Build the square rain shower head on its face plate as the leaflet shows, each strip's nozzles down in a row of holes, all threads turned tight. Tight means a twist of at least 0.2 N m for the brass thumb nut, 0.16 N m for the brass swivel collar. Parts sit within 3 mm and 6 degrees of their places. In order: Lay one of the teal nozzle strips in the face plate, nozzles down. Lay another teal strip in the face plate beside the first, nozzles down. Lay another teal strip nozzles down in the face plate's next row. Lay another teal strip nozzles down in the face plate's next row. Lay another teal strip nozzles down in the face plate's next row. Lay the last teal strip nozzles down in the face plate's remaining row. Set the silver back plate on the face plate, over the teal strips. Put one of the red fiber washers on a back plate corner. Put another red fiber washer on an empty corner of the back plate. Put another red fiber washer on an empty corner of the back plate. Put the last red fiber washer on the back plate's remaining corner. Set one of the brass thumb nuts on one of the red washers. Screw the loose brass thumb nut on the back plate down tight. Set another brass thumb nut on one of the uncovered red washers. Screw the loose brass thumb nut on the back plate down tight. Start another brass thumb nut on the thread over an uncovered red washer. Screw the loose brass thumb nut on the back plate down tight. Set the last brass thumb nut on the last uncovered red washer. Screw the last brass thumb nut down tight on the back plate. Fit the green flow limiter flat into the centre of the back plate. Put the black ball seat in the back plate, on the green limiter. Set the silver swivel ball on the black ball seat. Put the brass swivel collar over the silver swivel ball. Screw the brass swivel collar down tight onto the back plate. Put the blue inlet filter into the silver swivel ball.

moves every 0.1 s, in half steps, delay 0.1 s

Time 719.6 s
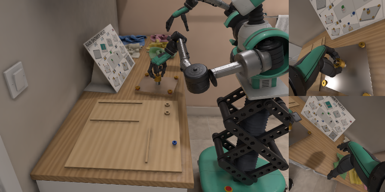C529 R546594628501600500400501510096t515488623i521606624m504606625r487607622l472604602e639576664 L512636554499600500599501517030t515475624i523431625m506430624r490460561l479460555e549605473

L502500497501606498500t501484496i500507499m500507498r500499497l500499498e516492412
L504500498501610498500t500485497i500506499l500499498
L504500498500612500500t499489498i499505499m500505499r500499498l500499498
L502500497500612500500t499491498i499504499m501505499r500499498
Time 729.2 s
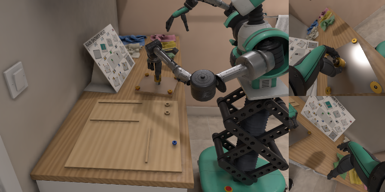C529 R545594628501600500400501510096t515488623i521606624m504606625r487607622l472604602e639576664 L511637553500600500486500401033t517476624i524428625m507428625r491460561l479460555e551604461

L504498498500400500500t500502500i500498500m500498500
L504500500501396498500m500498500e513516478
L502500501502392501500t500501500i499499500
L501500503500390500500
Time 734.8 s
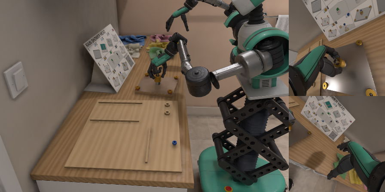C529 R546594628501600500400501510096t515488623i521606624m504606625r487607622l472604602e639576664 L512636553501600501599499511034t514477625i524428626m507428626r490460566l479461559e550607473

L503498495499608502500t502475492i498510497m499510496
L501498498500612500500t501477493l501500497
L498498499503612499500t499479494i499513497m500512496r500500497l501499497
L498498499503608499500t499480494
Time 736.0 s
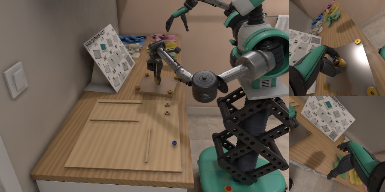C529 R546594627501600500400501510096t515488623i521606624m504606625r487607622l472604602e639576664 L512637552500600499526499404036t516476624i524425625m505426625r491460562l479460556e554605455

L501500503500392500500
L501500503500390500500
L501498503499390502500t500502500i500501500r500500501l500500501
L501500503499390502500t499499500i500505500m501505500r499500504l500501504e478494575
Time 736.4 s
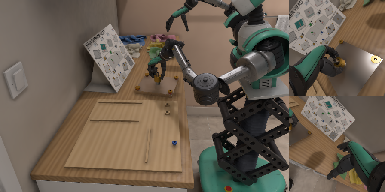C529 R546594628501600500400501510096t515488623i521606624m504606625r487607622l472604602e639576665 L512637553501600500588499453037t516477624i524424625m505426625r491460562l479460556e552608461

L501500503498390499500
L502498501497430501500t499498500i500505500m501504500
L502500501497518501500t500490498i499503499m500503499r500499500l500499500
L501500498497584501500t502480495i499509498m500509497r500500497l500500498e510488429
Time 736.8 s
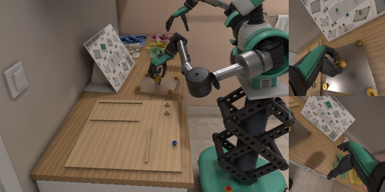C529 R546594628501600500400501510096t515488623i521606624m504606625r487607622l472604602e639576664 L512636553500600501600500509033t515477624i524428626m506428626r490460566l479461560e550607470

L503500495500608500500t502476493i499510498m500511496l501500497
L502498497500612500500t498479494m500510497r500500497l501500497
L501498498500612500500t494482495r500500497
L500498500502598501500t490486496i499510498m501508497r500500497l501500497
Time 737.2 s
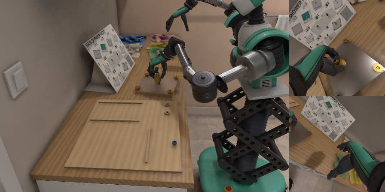C529 R546594627501600500400501510096t515488623i521606624m504606625r487607622l472604602e639576664 L512637552500600499577499436029t522473624i524427626m505430625r490460563l479461557e553605456

L502498501503568499500t489489497i500508498m502506498r500500497l500500498
L502498501500482500500t488490497m502505498r500499497l500500498
Lr500499497l500499498
Li499506499l500499498
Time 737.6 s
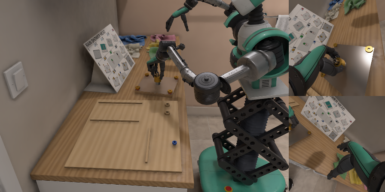C529 R546594628501600500400501510096t515488623i521606624m504606625r487607622l472604602e640576665 L512637553500600499563499422030t517474624i525429625m506428625r490459559l479461554e554605455

L496500495500502500500
Lr500499498l500499499
Lt494486496i499507499m500510497l500499499
Lt495480494i498510498m500513496r500499499
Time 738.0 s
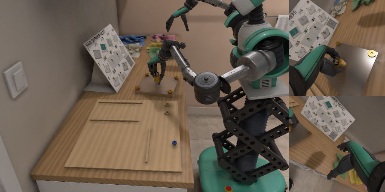C529 R546594628501600500400501510096t515488623i521606624m504606625r487607622l472604602e639576664 L512637553500600499564500423030t517474624i525429625m506428625r490459557l478459552e554605455

L496498495500502500500t495479494r499498499l500499499
L496498495500512500500
L496498495500520500500t495481494
L496498495500524500500
L500500500500498500500t492483495i499508498m500511497
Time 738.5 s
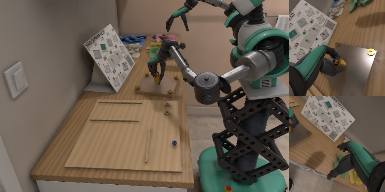C529 R546594628501600500400501510096t515488623i521606624m504606625r487607622l472604602e639576664 L512637553500600499558500419029t518473624i524429625m506428625r489457556l478458551e554605455

hold
Lt491483495
L499500497
hold
Lt494486496i499506498m501509497
Lt497495499i500502500m500503499
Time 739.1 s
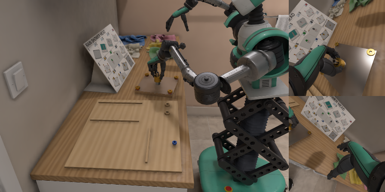C529 R546594628501600500400501510096t515488623i521606624m504606625r487607622l472604602e639576664 L512637553499600499559500419032t518475624i524428626m506427626r489457556l478458551e554605455

Lt500501500i500499500m500499500
Li500499500m500499500
Lt499502500i500499500m500499500
Lt499502500i500498500m500498500
Lt499506500i500495500m500495500r500501501l500500501
Lt498507500i499494500m500495500r500502504l501502504
Li499497500m500498500l501503504
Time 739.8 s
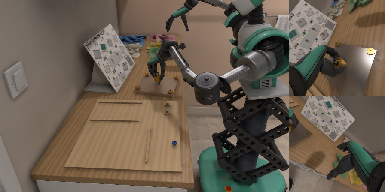C529 R546594627501600500400501510096t515488623i521606624m504606625r487607622l472604602e639576664 L512637553500600499559500419043t517480625i524423625m506422626r490458557l478459552e554605455

Li499500500r500501506l500501503
L500498500t499501500i500501500l500500502
L500486500r500500504
L500474500m501501500l501500502
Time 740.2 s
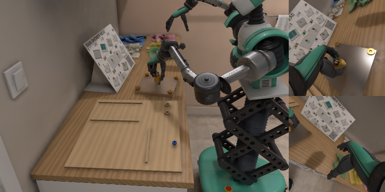C529 R546594628501600500400501510096t515488623i521606624m504606625r487607622l472604602e639576664 L512636553500600499559500419046t516483625i524423626m506422626r490459563l478460556e554605455

L502468501r500500502
L502466501r500500502l500500502
L500468500l500500502
L500472500r500501501
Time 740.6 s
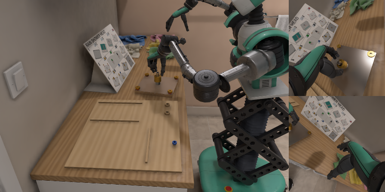C529 R546594628501600500400501510096t515488623i521606624m504606625r487607622l472604602e639576664 L512629553500600499559500419045t515483625i524423626m507423626r490459565l478460558e553603456

L500484500
Ll501501501
hold
hold
L503490476500498500500t500495500i500505500m500506500
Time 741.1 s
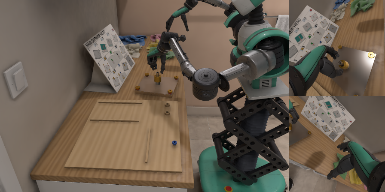C529 R546594628501600500400501510096t515488623i521606624m504606625r487607622l472604602e639576664 L512627553500600499559500419045t515483625i524423626m507423626r490460566l479461560e552601456

L505482449500496500500t500489500i500511500m500511500
L506474424500494500500t500497499i500502499m500502499
L507470411500494500500t500492498i500504499m499504498r500500498l500500499e536484428
L507466404502492501500t499497500i500504500m500504500r501500500l501500500e544478424
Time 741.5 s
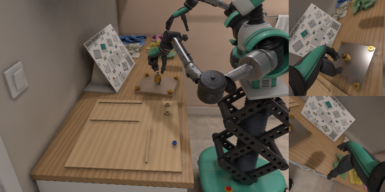C529 R546594627501600500400501510096t515488623i521606624m504606625r487607622l472604602e639576664 L513622538499600500562500422032t515476624i524429625m506429625r490460566l479461559e558599444

L508466402500492500500t500498501i500503501m500504501l500500501
L509470400500492500500t500499501i500504501m500503501r500500501l500500501
L509472400500492500500t500497499i500502499m500502499
L507474399501494498500t501490497i499506498m500505498r499499498l500500498
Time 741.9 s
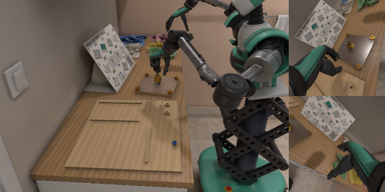C529 R546594628501600499400501510096t515488623i521606624m504606625r487607622l472604602e639576664 L515615516498600500567502426023t515473624i524434626m506434625r490460566l479461560e570595428

L508478397501494498500t500499500i500501500m499500500r500499500l501500500
L508484397500492500500i500499501m500499501r500500501
L508490397500492500500l500500501
L508496397500492500500
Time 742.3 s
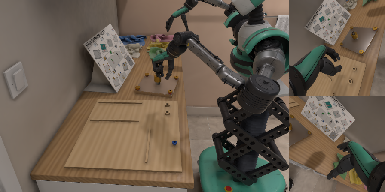C529 R546594627501600499400501510096t515488623i521606624m504606625r487607622l472604602e639576664 L517611494498600501571502429021t515471624i524435625m506435625r490460566l479461560e588590416

L508502397500492500500
L508510397501492498500
L507518399501492498500
L506526401500492500500
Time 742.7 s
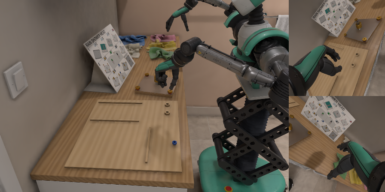C529 R546594627501600500400501510096t515488623i521606624m504606625r487607622l472604602e639576664 L519613472498600502575503434021t515471624i524435626m506435625r490460566l478461560e607581410

L508534402500492500500e566470495
L507542406500492500500
L506546408500492500500
L506554413500492500500
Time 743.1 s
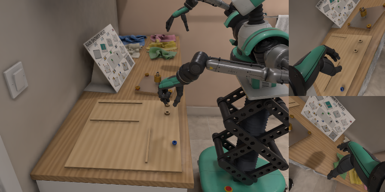C529 R546594627501600500400501510096t515488623i521606624m504606625r487607622l472604602e639576664 L521622451497600502579503438021t515471624i524435626m506435625r490460566l478461560e620575409

L506560417500492500500
L507562422500494500500
L507560430500494500500
L505548445500494500500
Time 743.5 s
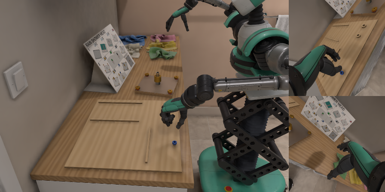C529 R546594627501600500400501510096t515488623i521606624m504606625r487607622l472604602e639576664 L523636433497600502582504443021t515471624i524435626m506435625r490460566l478461560e624574410

L503534464499496502500
L501518482
hold
hold
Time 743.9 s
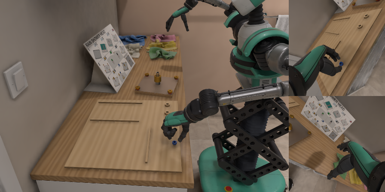C529 R546594627501600500400501510096t515488623i521606624m504606625r487607622l472604602e639576664 L523640428496600502583504444021t515471624i524435626m506435625r490460566l478461560e624574410

hold
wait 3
L500510500
L498518499501500498500
L497520501
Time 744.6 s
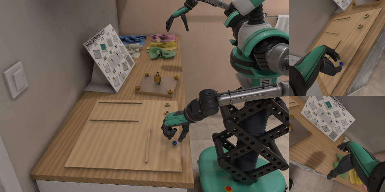C529 R546594628501600500400501510096t515488623i521606624m504606625r487607622l472604602e639576664 L523642428497600502583504444021t515471624i524435626m506435625r490460566l478461560e623574410

L500516500
L500514500
L500514500
hold
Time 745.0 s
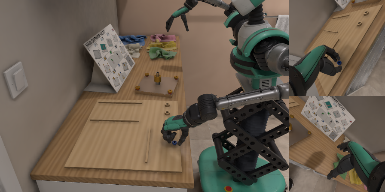C529 R546594627501600500400501510096t515488623i521606624m504606625r487607622l472604602e639576664 L523645428497600502583504444021t515471624i524435626m506435625r490460566l478461560e622575410

hold
L502500501
Lt500495500i500505500m500505500
hold
Lt500495500i500506500m500505500
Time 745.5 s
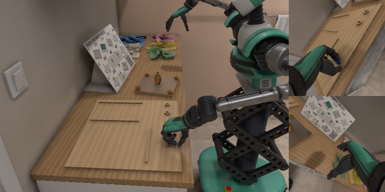C529 R546594627501600500400501510096t515488623i521606624m504606625r487607622l472604602e639576664 L523646428497600502583504444020t515471624i524436626m506436626r490460566l478461560e622575410

Lt500496500i500506500m500506500
Lt500501500i500506500
Lt500499499i500502499m500501499
Lt500493498i499502498m500501498r500500499l501500499
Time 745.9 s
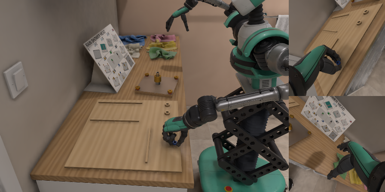C529 R546594628501600500400501510096t515488623i521606624m504606625r487607622l472604602e639576664 L523646428497600502583504444011t515469625i524442626m506442626r490460566l478461560e622575410

Lt501487496i499503498m500502498r500500497l501500497
Lt501487496i499505498m500504498
Lm499505498r500500497l501500497
Lt501490497i499506498m499506498r500500497l501500497
